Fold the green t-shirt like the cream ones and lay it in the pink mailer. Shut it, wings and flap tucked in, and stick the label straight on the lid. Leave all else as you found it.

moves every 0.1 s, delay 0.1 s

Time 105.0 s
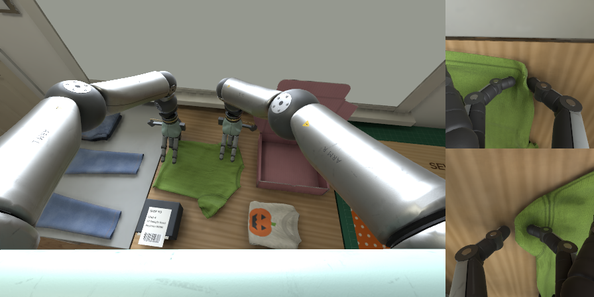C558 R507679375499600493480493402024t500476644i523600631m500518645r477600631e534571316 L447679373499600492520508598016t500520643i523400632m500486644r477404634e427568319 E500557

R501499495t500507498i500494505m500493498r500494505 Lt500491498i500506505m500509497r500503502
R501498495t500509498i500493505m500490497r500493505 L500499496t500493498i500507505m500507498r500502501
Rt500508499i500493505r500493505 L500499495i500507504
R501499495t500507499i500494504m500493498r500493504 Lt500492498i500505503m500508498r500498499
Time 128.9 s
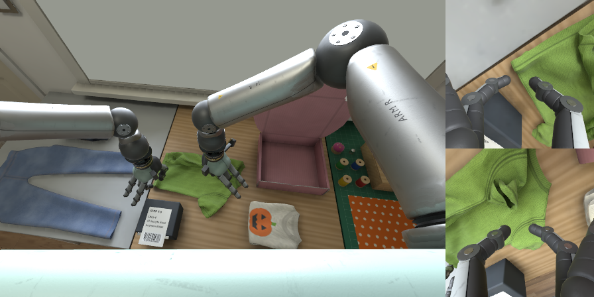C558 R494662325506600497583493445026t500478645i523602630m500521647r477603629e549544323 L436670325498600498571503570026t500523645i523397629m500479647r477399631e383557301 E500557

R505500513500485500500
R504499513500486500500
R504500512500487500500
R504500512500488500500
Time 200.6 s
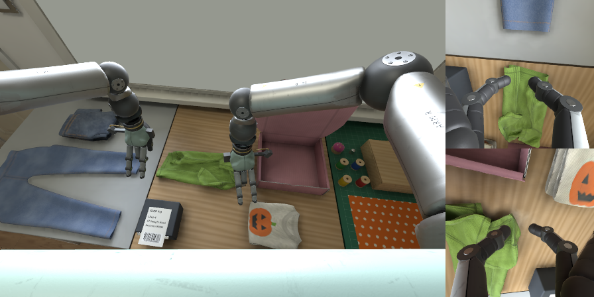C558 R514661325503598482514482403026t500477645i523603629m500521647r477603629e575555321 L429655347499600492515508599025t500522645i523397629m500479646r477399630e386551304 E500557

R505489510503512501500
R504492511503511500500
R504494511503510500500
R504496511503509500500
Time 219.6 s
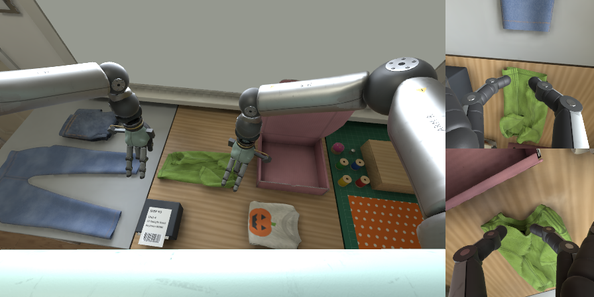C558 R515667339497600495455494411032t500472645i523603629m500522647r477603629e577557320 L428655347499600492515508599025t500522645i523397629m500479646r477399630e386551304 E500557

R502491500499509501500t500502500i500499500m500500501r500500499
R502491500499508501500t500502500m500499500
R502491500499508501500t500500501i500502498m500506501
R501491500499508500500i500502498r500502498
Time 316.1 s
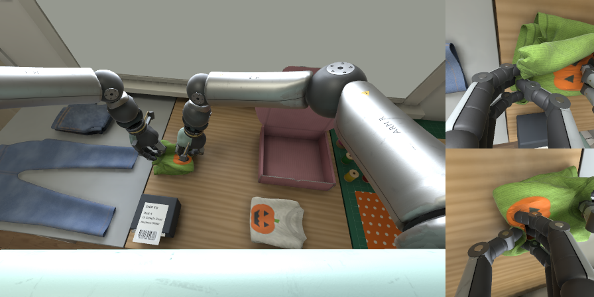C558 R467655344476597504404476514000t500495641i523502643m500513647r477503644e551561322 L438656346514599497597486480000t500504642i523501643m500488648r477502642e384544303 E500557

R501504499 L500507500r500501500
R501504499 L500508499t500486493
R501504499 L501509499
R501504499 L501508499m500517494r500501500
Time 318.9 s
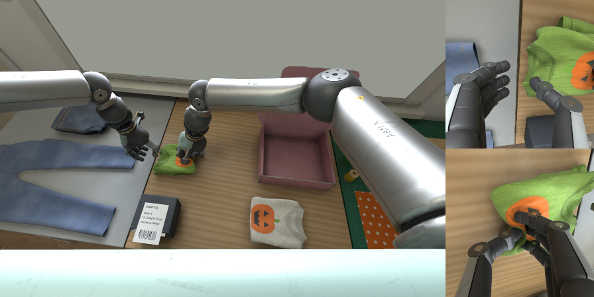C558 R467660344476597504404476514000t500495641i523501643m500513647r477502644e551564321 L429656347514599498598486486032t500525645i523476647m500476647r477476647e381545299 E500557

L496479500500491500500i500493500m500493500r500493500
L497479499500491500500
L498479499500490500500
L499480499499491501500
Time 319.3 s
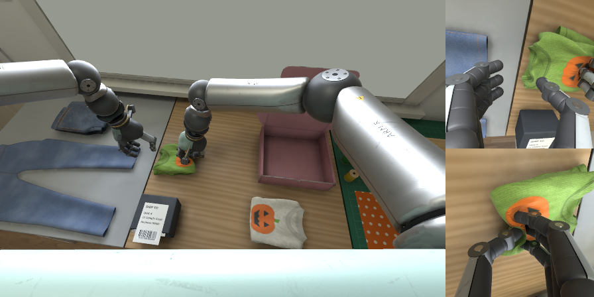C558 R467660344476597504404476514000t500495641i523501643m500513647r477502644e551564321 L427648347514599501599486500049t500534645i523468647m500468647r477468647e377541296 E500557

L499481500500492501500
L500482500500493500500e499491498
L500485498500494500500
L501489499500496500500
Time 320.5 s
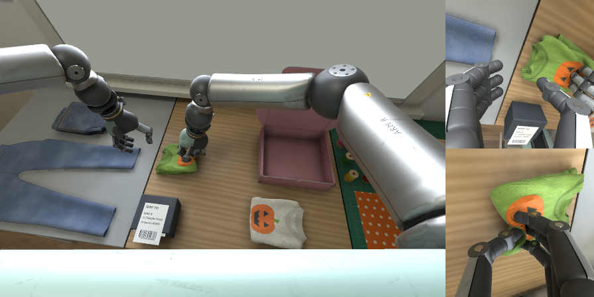C558 R469655345476597504404476514000t500495641i523501643m500513647r477502643e553562322 L426639347514599502598486514050t500535645i523467647m500467647r477467647e375537293 E500557

R508483500e504487503
R508482500500500499500
R509481500
R510480500499500499500
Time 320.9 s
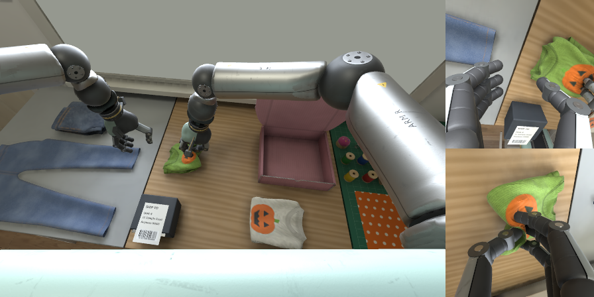C558 R471649345477597504404477514000t500495641i523501643m500513647r477502643e556556323 L426639347514599502598486514050t500535645i523467647m500467647r477467647e375537293 E500557

R512479500499500498500
R512478501
R512478502500500498500
R514480501499500497500
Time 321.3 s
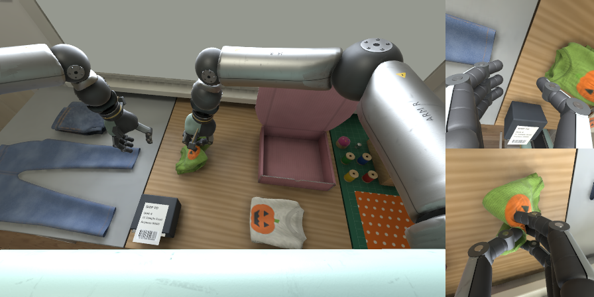C558 R476639346479598503403479514000t500495641i523501643m500513647r477501643e560551323 L426639347514599502598486514050t500535645i523467647m500467647r477467647e375537293 E500557

R514479501
R515480501500500498500e507480500
R516482501500500498500e506475499
R517483501e508479498
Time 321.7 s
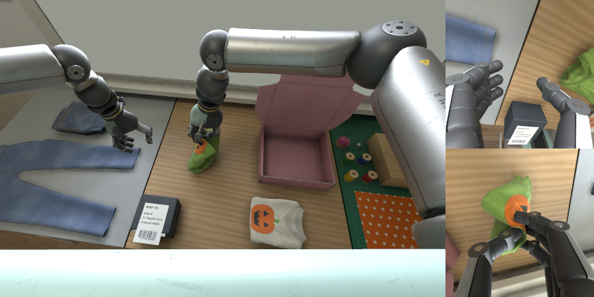C558 R482631347483598503403483514000t500495641i523501643m500513647r477501643e563545323 L426639347514599502598486514050t500535645i523467647m500467647r477467647e375538293 E500557

R517483500499500499500e510483498
R518483501500500498500e509479497
R518485501e508483497
R518487499499500499500e511490497
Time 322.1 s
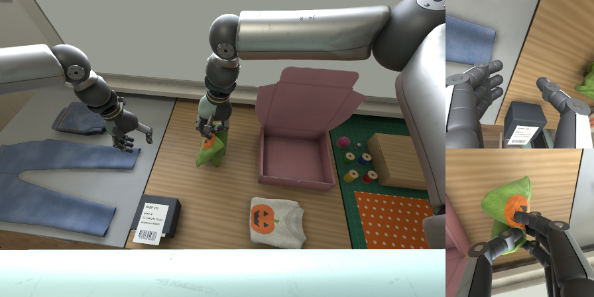C558 R490624348485599503402485514000t500495641i523501643m500513647r477501643e568535322 L426639347514599502598486514050t500535645i523467647m500467647r477467647e375537293 E500557

R517487500499500499500
R517489500
R516490500500500499500e509488496
R516491499e507483495
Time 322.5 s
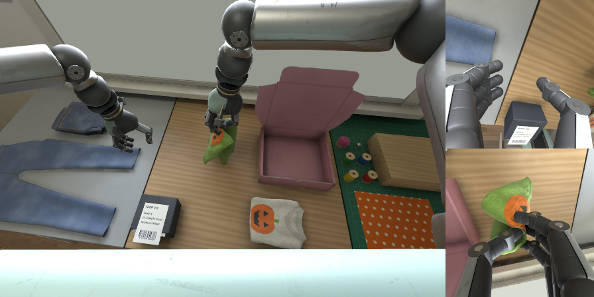C558 R497619348486599502402486514000t500495641i523501643m500513647r477501643e573531321 L426639347514599502598486514050t500535645i523467647m500467647r477467647e375537293 E500557

R515490499500500499500e507485495
R516491500500500498500
R515493499
R510496499
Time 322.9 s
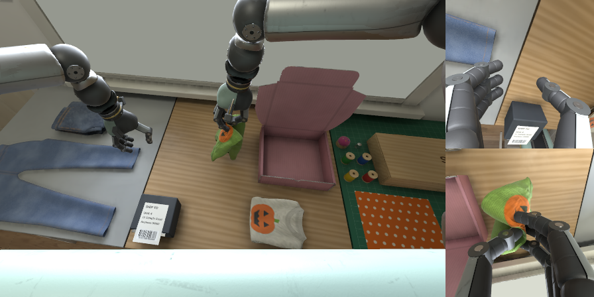C558 R503615348488599502402488514000t500495641i523501643m500513647r477501643e577524318 L426639347514599502598486514050t500535645i523467647m500467647r477467647e375537293 E500557

R504498499
hold
hold
hold
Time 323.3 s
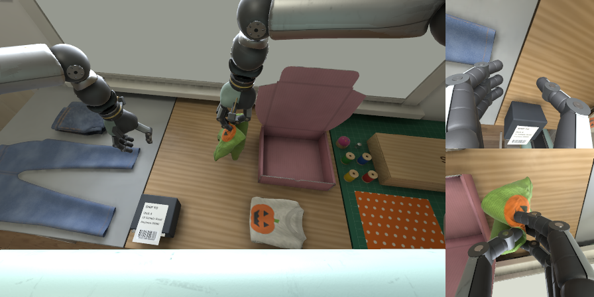C558 R505615348489599502402488514000t500495641i523501643m500513647r477501643e579524318 L426639347514599502598486514050t500535645i523467647m500467647r477467647e375537293 E500557

hold
hold
hold
hold
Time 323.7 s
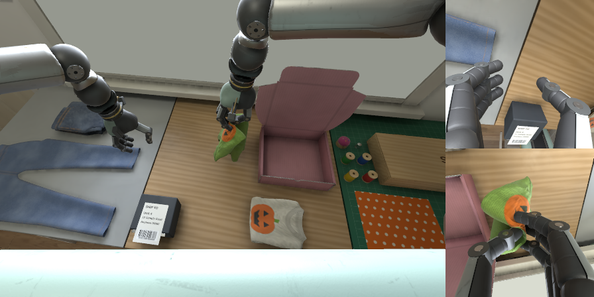C558 R505615348489599502402488514000t500495641i523501643m500513647r477501643e579524318 L426639347514599502598486514050t500535645i523467647m500467647r477467647e375537293 E500557

hold
hold
hold
hold
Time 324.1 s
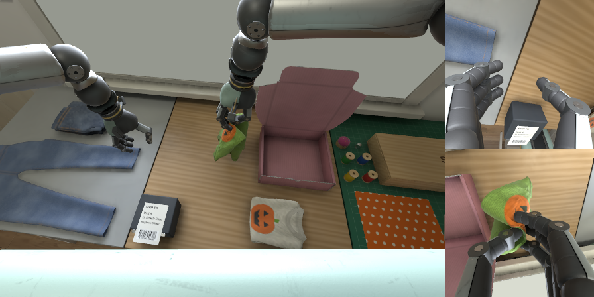C558 R505615348489599502402488514000t500495641i523501643m500513647r477501643e579524318 L426639347514599502598486514050t500535645i523467647m500467647r477467647e375537293 E500557

hold
hold
hold
hold
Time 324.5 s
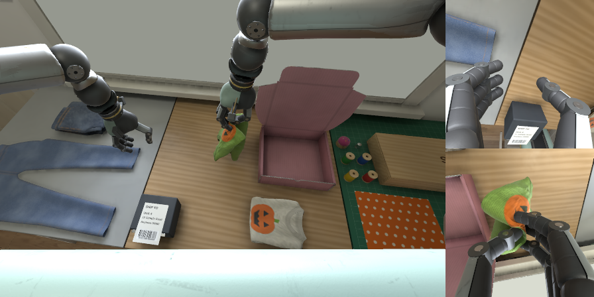C558 R505615348489599502402488514000t500495641i523501643m500513647r477501643e579524318 L426639347514599502598486514050t500535645i523467647m500467647r477467647e375537293 E500557

hold
hold
hold
hold
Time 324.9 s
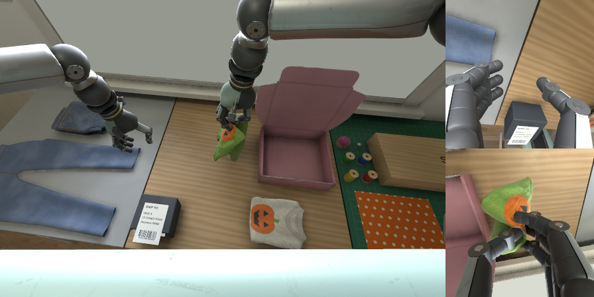C558 R505615348489599502402488514000t500495641i523501643m500513647r477501643e579524318 L426639347514599502598486514050t500535645i523467647m500467647r477467647e375537293 E500557

hold
hold
hold
hold
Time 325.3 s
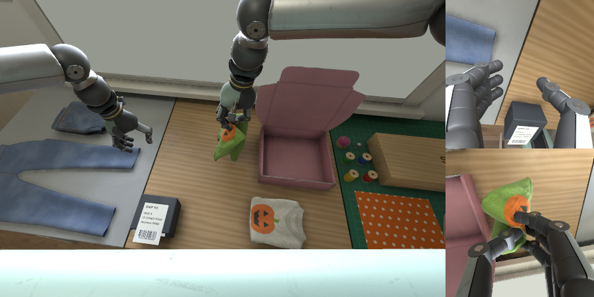C558 R505615348489599502402488514000t500495641i523501643m500513647r477501643e579524318 L426639347514599502598486514050t500535645i523467647m500467647r477467647e375537293 E500557

hold
hold
hold
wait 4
R506495500
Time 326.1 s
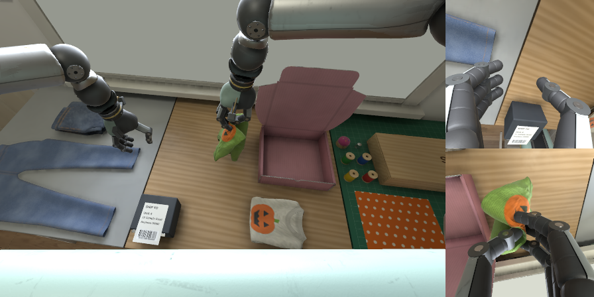C558 R505615348489599502402488514000t500495641i523501643m500513647r477501643e579524318 L426639347514599502598486514050t500535645i523467647m500467647r477467647e375537293 E500557

R511491502
R514490502
R514491501
R514491501
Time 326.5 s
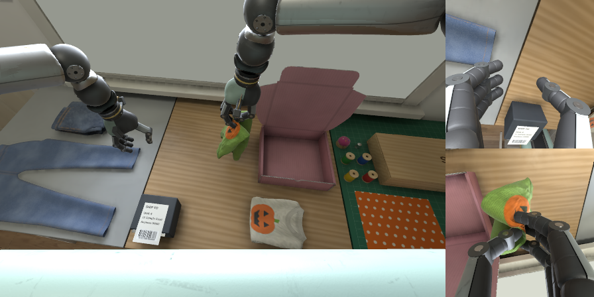C558 R508612349489599502402488514000t500495641i523501643m500513647r477501643e582522317 L426639347514599502598486514050t500535645i523467647m500467647r477467647e375537293 E500557

R514491501
R516491502
R516492502e509491494
R517493501e508486492
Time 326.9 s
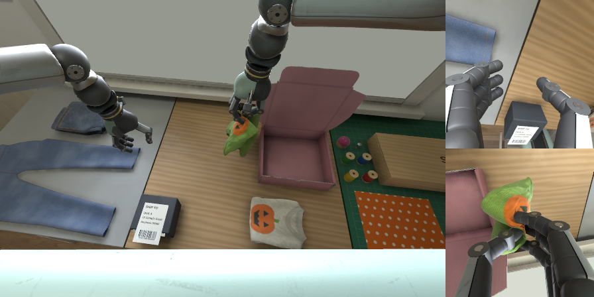C558 R514609351489599502402488514000t500495641i523501643m500513647r477501643e587521315 L426639347514599502598486514050t500535645i523467647m500467647r477467647e375537293 E500557

R518495500e509488492
R519496500e511496494
R521498501e514500494
R524500500
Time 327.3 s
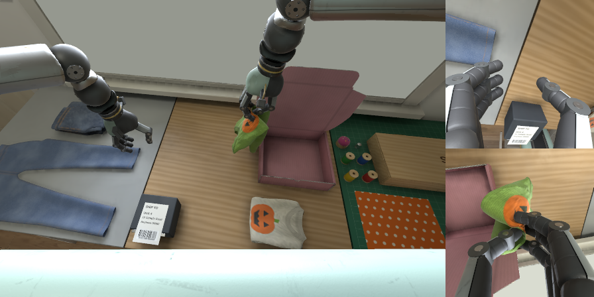C558 R522607351489599502402488514000t500495641i523501643m500513647r477501643e591516311 L426639347514599502598486514050t500535645i523467647m500467647r477467647e375537293 E500557

R526500499
R527500499
R526501499
R522502498
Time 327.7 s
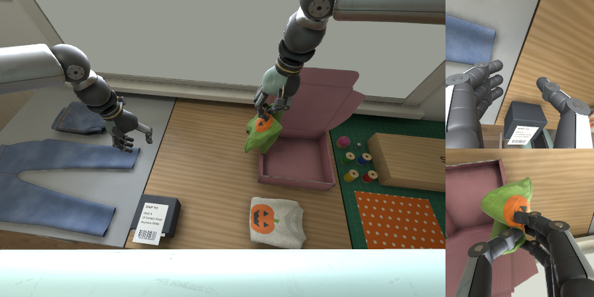C558 R532607352488599502402488514000t500495641i523501643m500513647r477501643e599517307 L426639347514599502598486514050t500535645i523467647m500467647r477467647e374537293 E500557

R518503498 L500499499
R511507498
R506513498
R504520498
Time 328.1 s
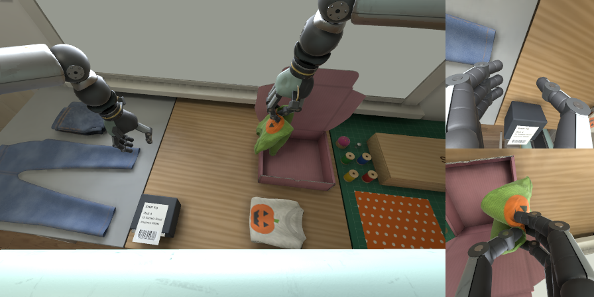C558 R539608352488599502402488514000t500495641i523501643m500513647r477501643e604519305 L426639347514599502598486514050t500535645i523467647m500467647r477467647e374537293 E500557

R504524499
R505523499
R507520498
R509517497
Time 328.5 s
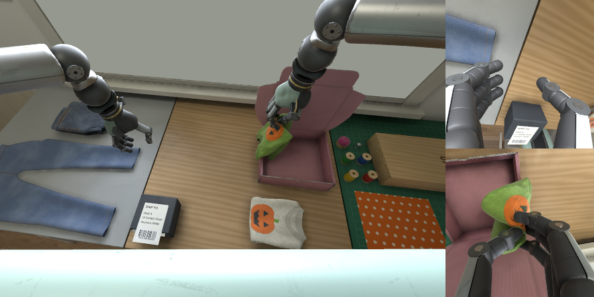C558 R541619351489599502402488514000t500495641i523501643m500513647r477501643e605524306 L426639347514599502598486514050t500535645i523467647m500467647r477467647e374537293 E500557

R510515497
R511514497
R511512497
R512510497
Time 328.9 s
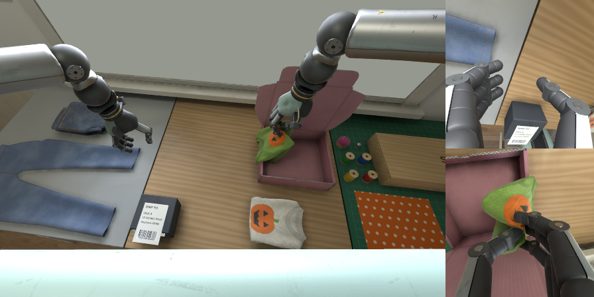C558 R545626351488599502402488514000t500495641i523501643m500513647r477501643e608528305 L426639347514599502598486514050t500535645i523467647m500467647r477467647e374537293 E500557

R512509497
R513508497
R513507497
R513506497
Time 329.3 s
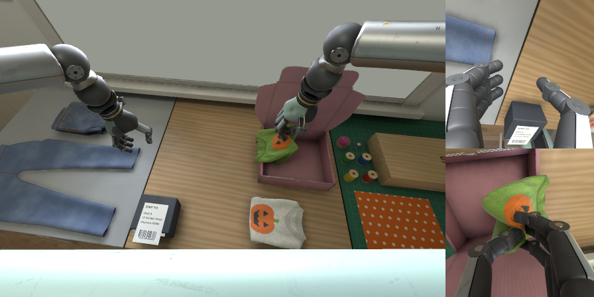C558 R551630350488599502402488514000t500495641i523501643m500513647r477501643e611531303 L426639347514599502598486514050t500535645i523467647m500467647r477467647e374537293 E500557

R513505497
R508503498
hold
R500499499
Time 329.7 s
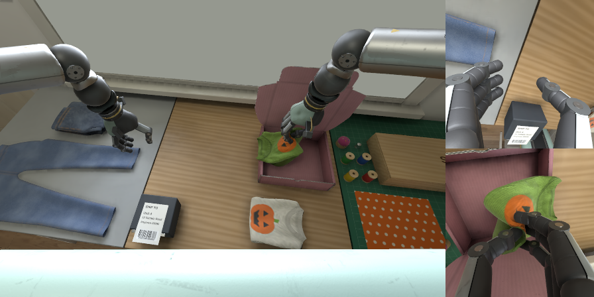C558 R555633349488599502402488514000t500495641i523501643m500513647r477501643e614532301 L426639347514599502598486514050t500535645i523467647m500467647r477467647e374537293 E500557

hold
hold
hold
hold
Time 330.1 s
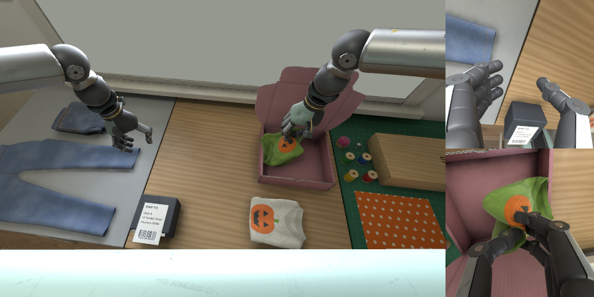C558 R555633349488599502402488514000t500495641i523501643m500513647r477501643e614532301 L426639347514599502598486514050t500535645i523467647m500467647r477467647e374537293 E500557

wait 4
R504502498
R508506497
R511507497
R511507497
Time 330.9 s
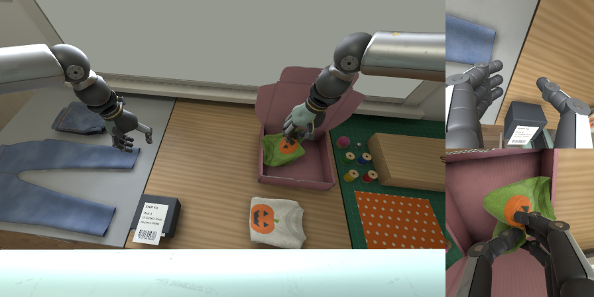C558 R557635349488599502402488514000t500495641i523501643m500513647r477501643e615533300 L426639347514599502598486514050t500535645i523467647m500467647r477467647e374537293 E500557

R511508497
R511509498
R512510497
R513511497
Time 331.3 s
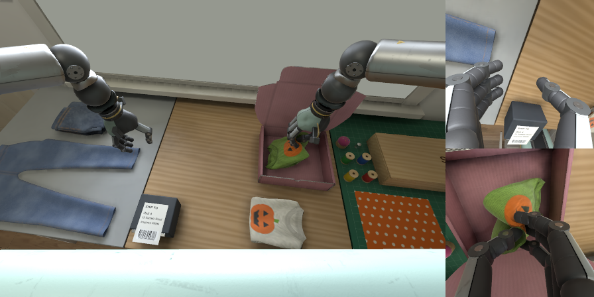C558 R562639348488599502402488514000t500495641i523501643m500513647r477501643e618535298 L426639348514599502598486514050t500535645i523467647m500467647r477467647e374537293 E500557

R513511497e504503497
R513512497e504503497
R513512497500500499500
R513513496500500498500
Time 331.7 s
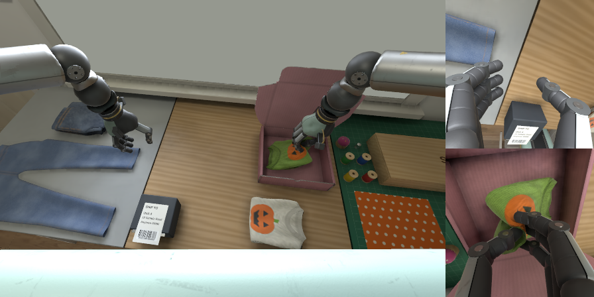C558 R567643348488599502402488514000t500495641i523501643m500513647r477501643e620537296 L426639348514599502598486514050t500535645i523467647m500467647r477467647e374537293 E500557

R512513497500500497500
R512514497500500497500
R511513497500500497500
R510513496500500497500
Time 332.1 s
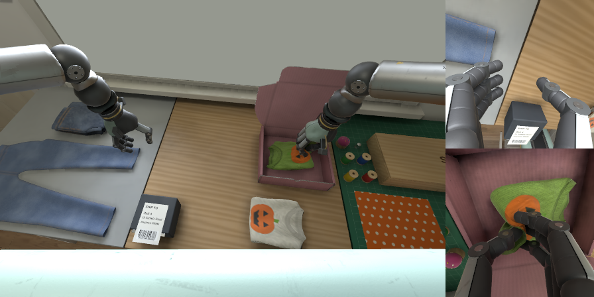C558 R573650347492600501401492514000t500495641i523501643m500513647r477501643e620540296 L426639348514599502598486514050t500535645i523467647m500467647r477467647e374537293 E500557

R509512497
R508512498500500498500
R507511498
R506511498
